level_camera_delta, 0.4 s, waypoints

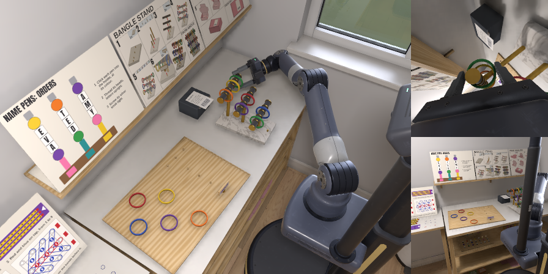R 151 1095 1246, -90 30 -30, 37 91 -20, 69. Base. Camera 2078, 0 77 64, 100 0 0

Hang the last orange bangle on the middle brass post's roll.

R504500501500500500511 B500500500
